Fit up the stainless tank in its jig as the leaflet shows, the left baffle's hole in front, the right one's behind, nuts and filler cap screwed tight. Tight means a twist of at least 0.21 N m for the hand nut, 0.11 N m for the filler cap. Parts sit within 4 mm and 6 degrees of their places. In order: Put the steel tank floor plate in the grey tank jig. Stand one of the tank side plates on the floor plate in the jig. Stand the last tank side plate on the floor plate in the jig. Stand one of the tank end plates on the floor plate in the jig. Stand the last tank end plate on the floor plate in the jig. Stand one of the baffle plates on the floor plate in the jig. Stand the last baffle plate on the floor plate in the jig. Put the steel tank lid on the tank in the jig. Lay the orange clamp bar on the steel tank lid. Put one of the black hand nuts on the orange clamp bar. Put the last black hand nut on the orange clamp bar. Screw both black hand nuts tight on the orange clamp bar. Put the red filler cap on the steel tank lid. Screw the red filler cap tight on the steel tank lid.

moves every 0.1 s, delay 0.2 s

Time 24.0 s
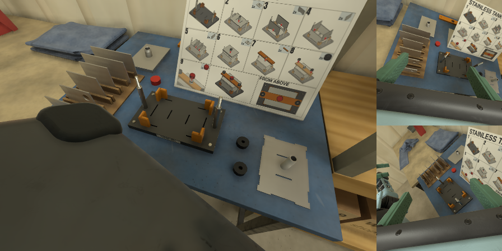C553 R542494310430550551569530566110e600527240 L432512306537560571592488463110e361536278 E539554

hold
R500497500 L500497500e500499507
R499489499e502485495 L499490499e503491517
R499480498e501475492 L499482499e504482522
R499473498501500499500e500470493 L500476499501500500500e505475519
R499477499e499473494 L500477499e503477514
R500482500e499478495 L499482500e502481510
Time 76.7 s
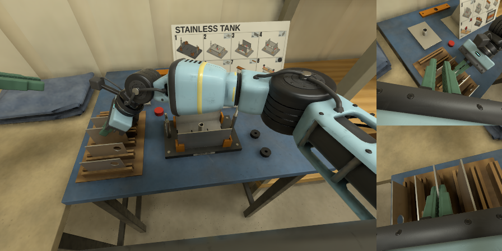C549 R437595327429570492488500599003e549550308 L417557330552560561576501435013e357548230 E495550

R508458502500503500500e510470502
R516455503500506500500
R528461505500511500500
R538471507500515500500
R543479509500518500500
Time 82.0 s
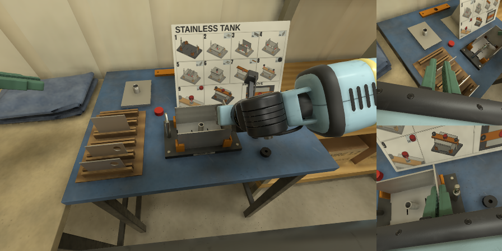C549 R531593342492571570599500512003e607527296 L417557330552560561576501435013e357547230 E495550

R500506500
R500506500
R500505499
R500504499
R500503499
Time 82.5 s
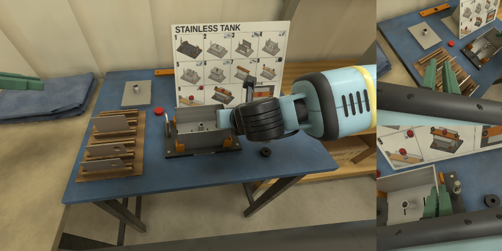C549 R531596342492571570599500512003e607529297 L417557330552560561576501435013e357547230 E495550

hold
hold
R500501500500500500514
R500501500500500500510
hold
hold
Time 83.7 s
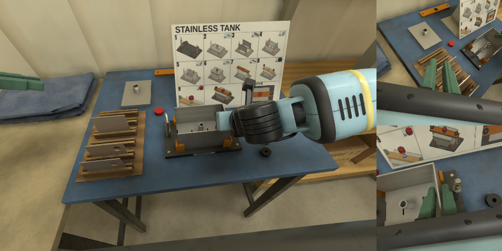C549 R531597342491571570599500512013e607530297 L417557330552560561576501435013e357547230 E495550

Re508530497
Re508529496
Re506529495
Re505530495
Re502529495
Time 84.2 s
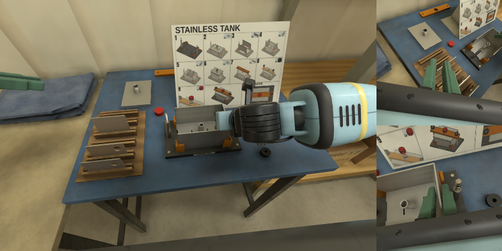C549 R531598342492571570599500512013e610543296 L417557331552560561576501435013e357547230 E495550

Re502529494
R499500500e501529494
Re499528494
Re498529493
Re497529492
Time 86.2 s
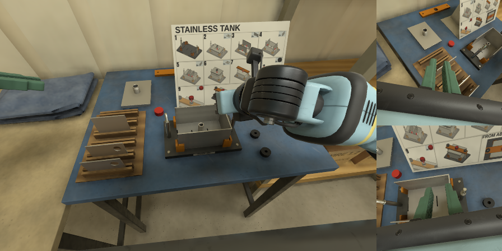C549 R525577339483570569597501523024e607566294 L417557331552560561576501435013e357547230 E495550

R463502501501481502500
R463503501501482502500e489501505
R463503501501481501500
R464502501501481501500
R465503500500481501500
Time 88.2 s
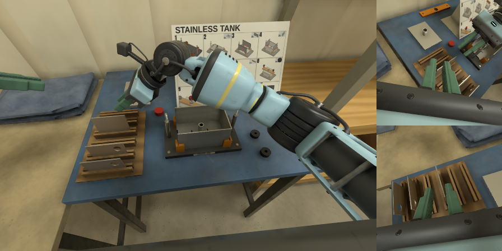C549 R449581340423564497496501600024e559565306 L417557331552560561576501435013e357547230 E495550

R490511499500498500500
R495507500
hold
R500500500
hold
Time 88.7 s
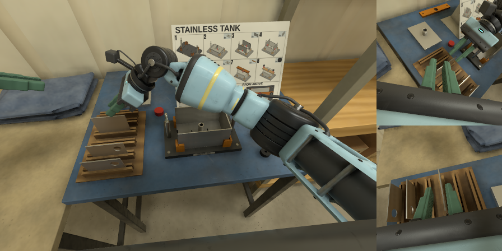C549 R443586339424564491488500599024e549565305 L417557331552560561576501435013e357547230 E495550

R500501500
R498505500
R495511500
R492515499
R490516499
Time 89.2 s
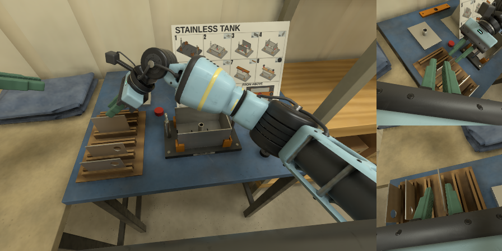C549 R442587339424564491488500599024e549566305 L417557331552560561576501435013e357547230 E495550

R490516499
R490515499
R492513498
R494510499
R497506500
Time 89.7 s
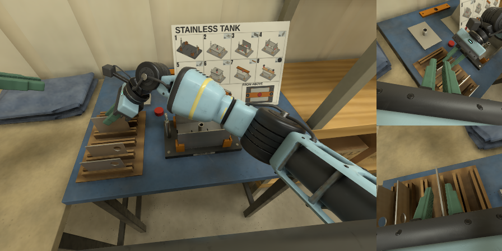C549 R437595338424564491488500599024e544569303 L417557331552560561576501435013e357547230 E495550

hold
hold
R500499500500500500476
hold
hold
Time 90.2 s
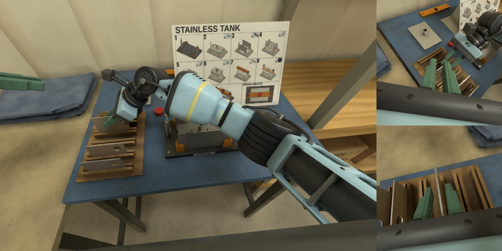C549 R436598338424564491488500599024e542570302 L417557331552560561576501435013e357547230 E495550

hold
hold
hold
R500492500
R501483500
R504474500500502500500
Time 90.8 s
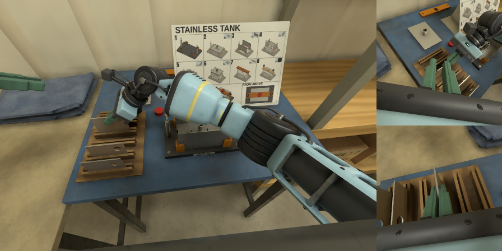C549 R436597338424564491488500599003e542570302 L417557331552560561576501435013e357547230 E495550

R508470500500505500500
R516473501500511500500
R525479501500515500500
R529481500500517501500
R530480500500518501500
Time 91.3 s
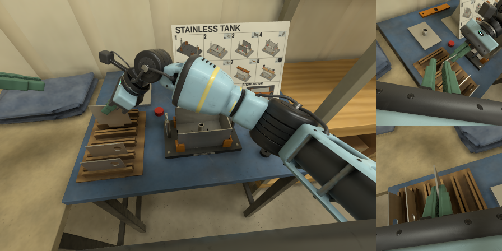C549 R441584339424564500500500600003e549565305 L417557331552560561576501435013e357547230 E495550

R530481500499519500500
R530481501499518500500
R529480501500518500500
R530480501500519500500
R531480501500519500500
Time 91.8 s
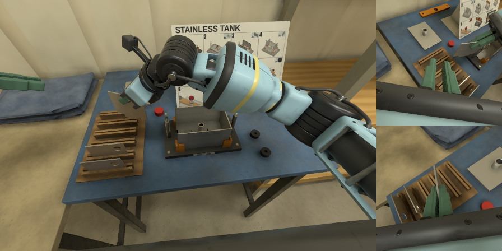C549 R458574339428564526533500594003e568561307 L417557331552560561576501435013e357547230 E495550

R531481501500518500500
R531481500499518500500
R531481500499519500500
R531481500500519500500
R531482500500518500500
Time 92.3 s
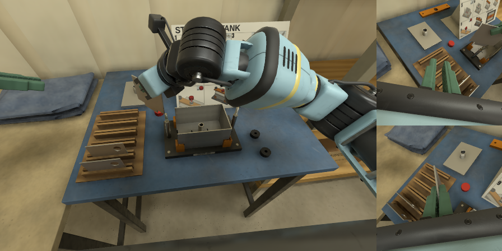C549 R474563339440564549564500577003e578557307 L417557331552560561576501435013e357547230 E495550

R532487500500518500500
R531496500500518499500e509492499
R526515500499516499500e510503498
R520531500499512500500e510515496
R512537500500507500500e508521495
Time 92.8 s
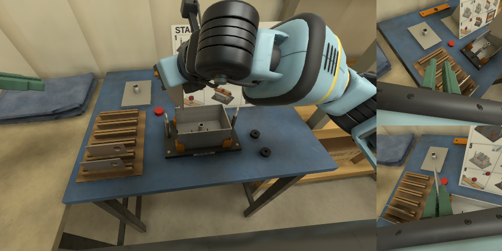C549 R491557339460563566586500552003e584552307 L417557331552560561576501435013e357547230 E495550

R505533500e506518495
R501526499
R500518499
R500508500
hold
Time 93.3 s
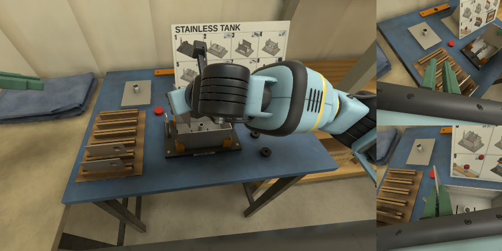C549 R496574338466564569590500544003e588560304 L417557330552560561576501435013e357547230 E495550

R500500500
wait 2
R500504499
R500508499
R500509499500502500500
R499507500500504500500
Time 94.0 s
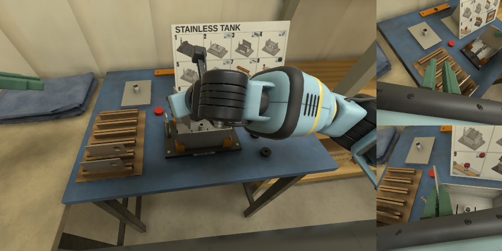C549 R496576338466564569590500544003e588562304 L417557330552560561576501435013e357547230 E495550

R497507500500506500500
R496507500500509500500
R495507499500510500500
R496507499500511500500e482496504
R496507499500512500500e483489506
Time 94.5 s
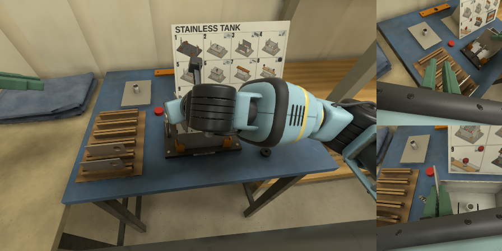C549 R495581338473564572594500535003e584565304 L417557330552560561576501435013e357547230 E495550

R496507499500511500500e482487506
R496508499500509500500e484491505
R497508499500507500500e488493503
R499511500500505500500e493493502
R499513500e498492502
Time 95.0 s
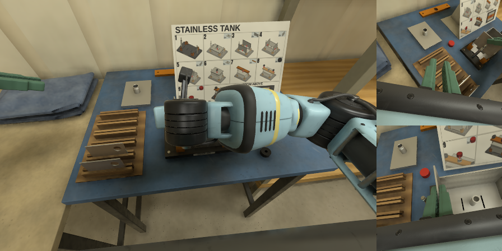C549 R492585338487564576599500516003e575561307 L417557331552560561576501435013e357547230 E495550

R500514500e500494501
R501512499e501496501
R500507499e501498500
hold
R500499500
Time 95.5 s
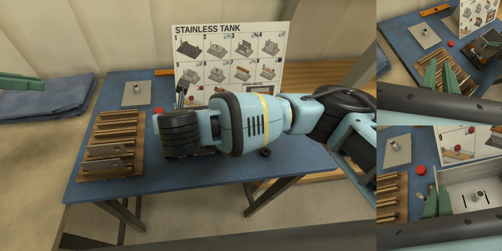C549 R492592338491564576599500512003e573558308 L417557331552560561576501435013e357547230 E495550

hold
R500500500
R500501500e499497501
R500503500e499494502
R499504500e499493502
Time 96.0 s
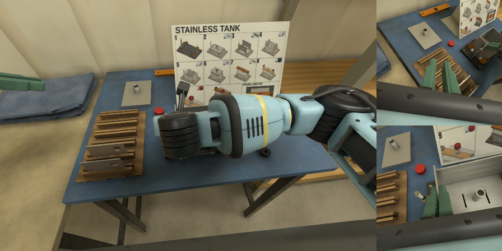C549 R492593338491564576599500512003e573558308 L417557331552560561576501435013e357547230 E495550

R500504500e499493501
R500504500e500496500
R500504500
R500505501
R500504500
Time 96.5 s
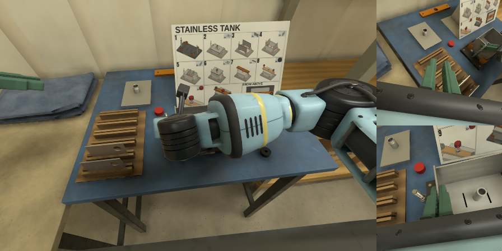C549 R492595338491564576599500512003e573555308 L417557331552560561576501435013e357547230 E495550

R500504500
R500504500
hold
hold
R500502500500500500514
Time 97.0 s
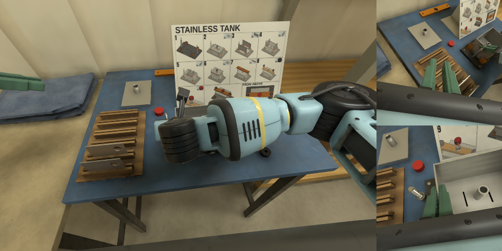C549 R492597338491564576599500512003e573556308 L417557331552560561576501435013e357547230 E495550

R500502500500500500510
hold
hold
hold
hold
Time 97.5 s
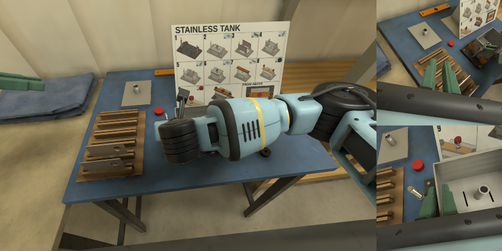C549 R492598338491564576599500512013e573557308 L417557331552560561576501435013e357547230 E495550

R500492499
R500482498
R500471496
R500464494500499500500e500470504
R497457492500496500500e500459503
